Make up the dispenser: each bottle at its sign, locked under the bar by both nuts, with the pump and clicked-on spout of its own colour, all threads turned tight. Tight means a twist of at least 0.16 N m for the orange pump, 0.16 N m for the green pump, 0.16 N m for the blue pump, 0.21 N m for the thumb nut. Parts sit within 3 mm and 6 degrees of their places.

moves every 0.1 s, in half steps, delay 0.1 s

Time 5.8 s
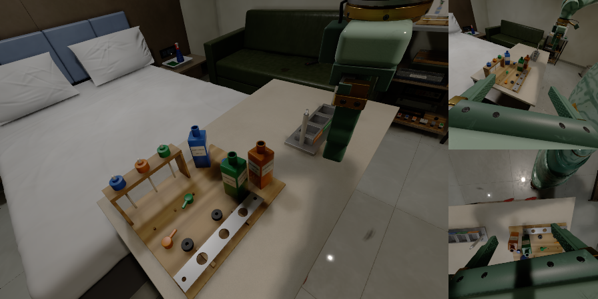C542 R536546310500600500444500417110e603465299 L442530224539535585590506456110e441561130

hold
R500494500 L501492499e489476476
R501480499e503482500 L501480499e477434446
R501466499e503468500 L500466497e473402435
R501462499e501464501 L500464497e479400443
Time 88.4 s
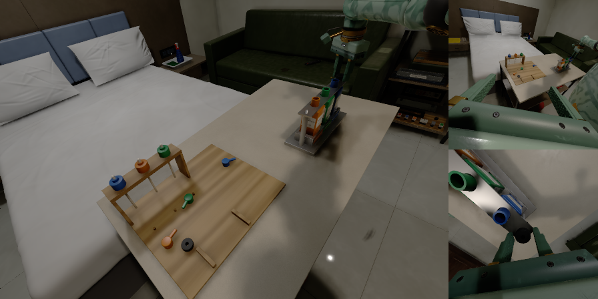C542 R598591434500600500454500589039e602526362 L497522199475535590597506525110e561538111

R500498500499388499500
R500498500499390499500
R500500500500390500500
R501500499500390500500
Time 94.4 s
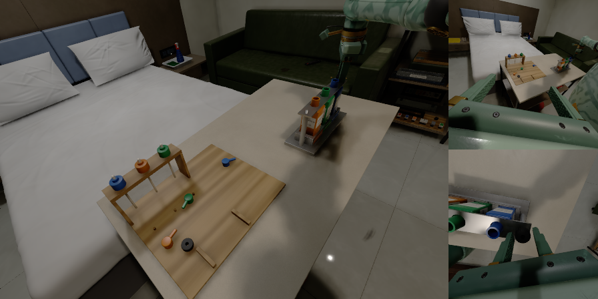C542 R598591434500600500532500595039e602526362 L497522199475535590597506525110e561538111

R499500501500454500500
R500500500500414500500
R500498500499394499500
R501500499499390499500
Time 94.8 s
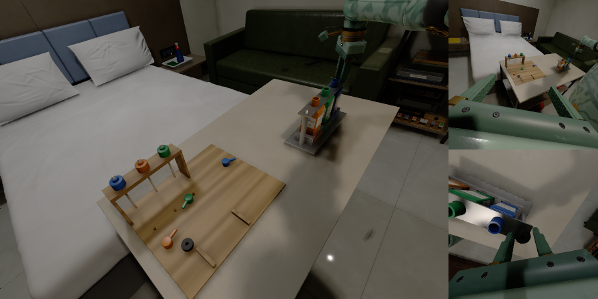C542 R598591434500600500502500600039e602526362 L497522199475535590597506525110e561538111

R500500500500388500500
R500500500500388500500
R500498500500390500500
R500498500500390500500
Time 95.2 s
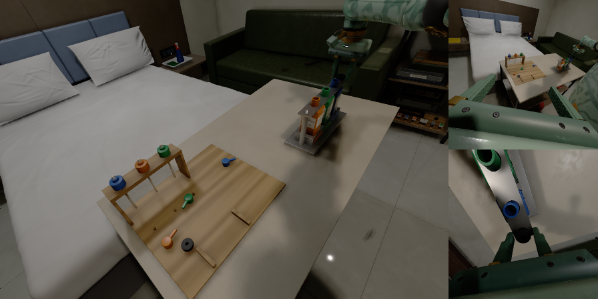C542 R598591434500600500429500571039e602526362 L497522199475535590597506525110e561538111

R500500500500390500500
R501500499499388499500
R500500500500388497500
R500500500501390499500
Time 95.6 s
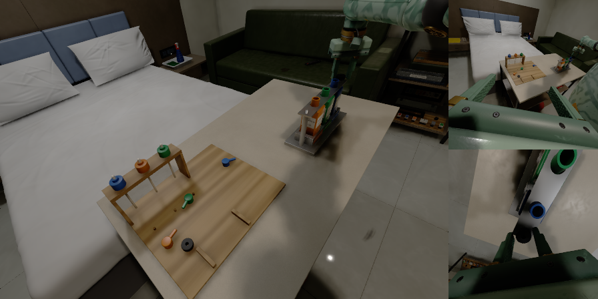C542 R598591434500600500400500498039e601526362 L497522199475535590597506525110e561538111

R500500500500390500500
R501498499499390499500
R500498500499388499500
R500500500500388500500
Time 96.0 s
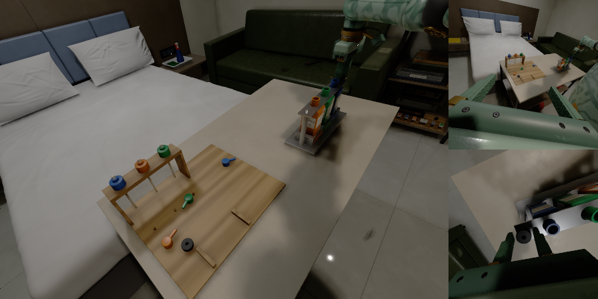C542 R598591434500600500432500427039e601527362 L497522199475535590597506525110e561538111

R500500500500390500500
R501500499500390500500
R500498500500388500500
R500498500501388499500
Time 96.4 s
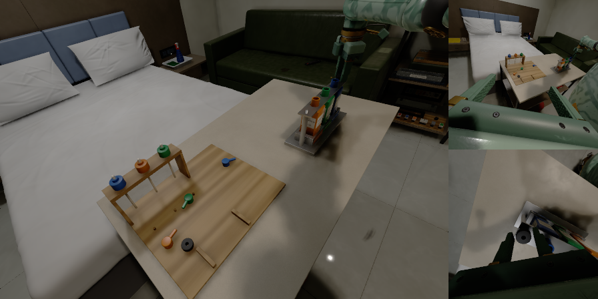C542 R598591434500600500505500400039e601527362 L497522199475535590597506525110e561538111

R500500500501390499500
R503500500499390499500
R500498500499388499500
R500500500500388500500
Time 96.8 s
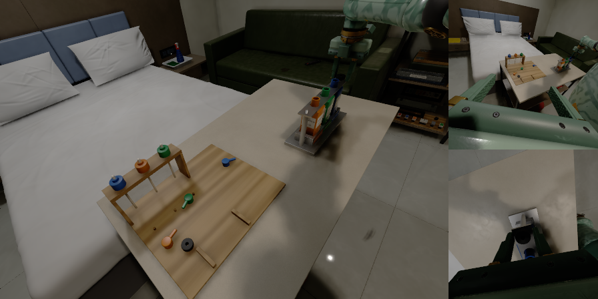C542 R598591434500600499582499443039e601527362 L497522199475535590597506525110e561538111

R500500500500390500500
R500500500500398500500
R500498500500434500500
R500500500500474500500
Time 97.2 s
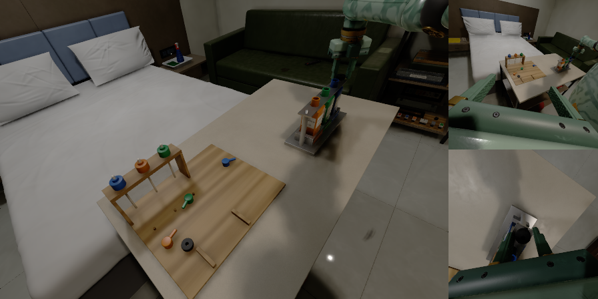C542 R597591434500600500599500514039e601527362 L497522199475535590597506525110e561538111

hold
hold
R501498499500500500461
hold
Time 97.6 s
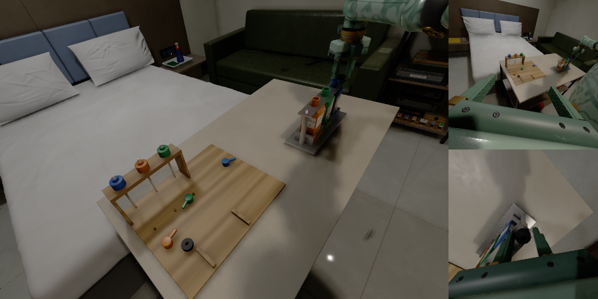C542 R597591434500600500598500519039e601527362 L497522199475535590597506525110e561538111

hold
hold
R503500500500508500500
R501500501500548500500
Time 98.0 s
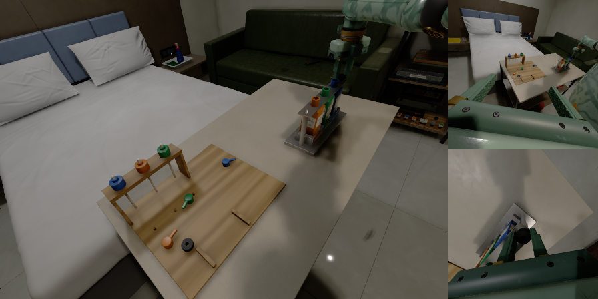C542 R597591434500600500598500519029e601527362 L497522199475535590597506525110e561538111

R501500501500590500500
R500500500501610501500
R500500500501614501500
R501500499501616501500
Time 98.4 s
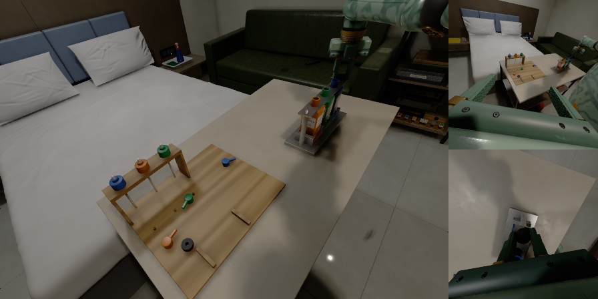C542 R597591434500600500590500457029e601527362 L497522199475535590597506525110e561538111

R501500501501616501500
R501500501501616501500
R500500500501616501500
R500500500501616501500
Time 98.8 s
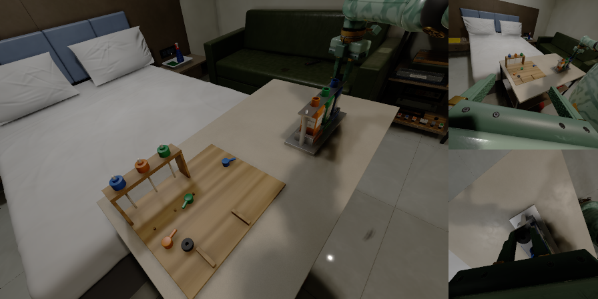C542 R598591434501600500529499404029e601527362 L497522199475535590597506525110e561538111

R501500501501616501500
R501500501501616501500
R501500501501616501500
R501500501501616501500
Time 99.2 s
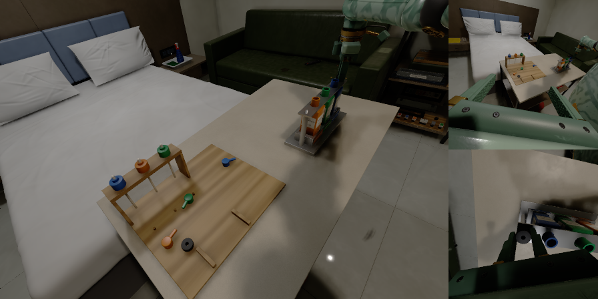C542 R597591434501600499457500410029e601527362 L497522199475535590597506525110e561538111

R501500501503616500500
R501500501503616500500
R501500501501616501500
R501500501500616500500
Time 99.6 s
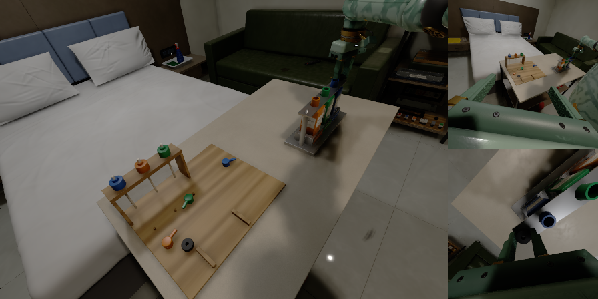C542 R597591434500600500404500472029e601527362 L497522199475535590597506525110e561538111

R501500501500616500500
R501500501501616501500
R501500501501616501500
R501500501500616500500
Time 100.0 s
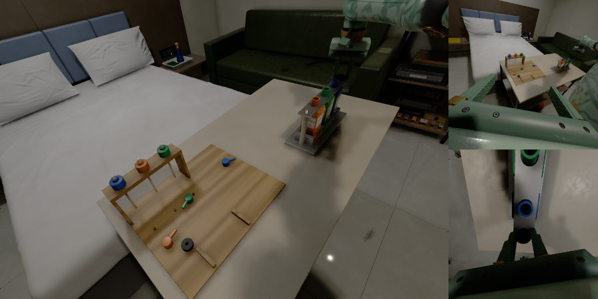C542 R597591434500600500415500552029e601527362 L497522199475535590597506525110e561538111

R501500501501614501500
R501500501501614501500
R501500501501612501500
R501500501501592501500
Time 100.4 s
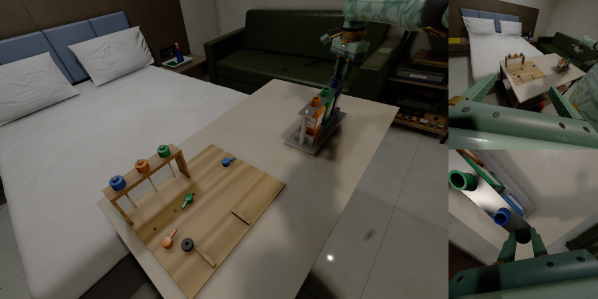C542 R597591434500600499492501600029e601526362 L497522199475535590597506525110e561538111

R503500500500566500510
R503500500501536499500
hold
hold
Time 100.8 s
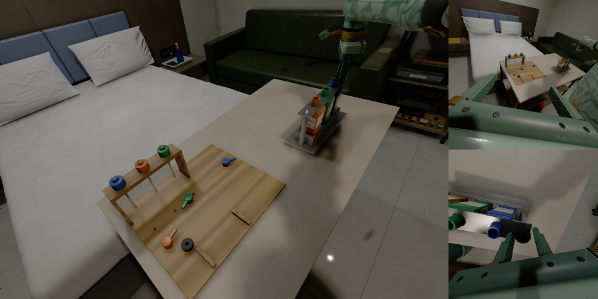C542 R598591434501600500532500595039e602527362 L497522199475535590597506525110e561538111

R499500501501492501500
R499500501500456500500
R500498500500414500500
R500498500500392500500
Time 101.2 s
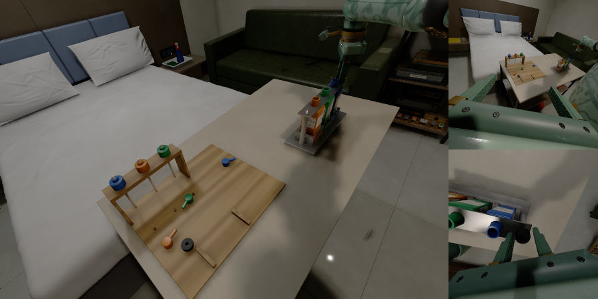C542 R598591434501600500512500599039e602527362 L497522199475535590597506525110e561538111

R501500499500390500500
R500500500499390499500
R500500500499390499500
R500498500500388500500
